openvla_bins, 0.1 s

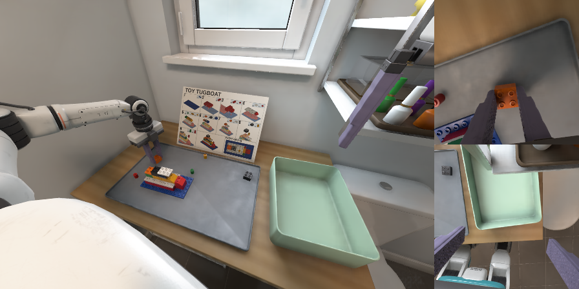R 281 14 221, 0 77 64, 85 34 -40, 128. L -283 63 675, 0 77 64, 51 -55 66, 30. Base. Head 31 40. Camera 512, 0 -77 -64

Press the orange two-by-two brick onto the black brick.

128 128 128 128 128 128 255 131 120 113 128 125 126 37 128 128 128 128 128
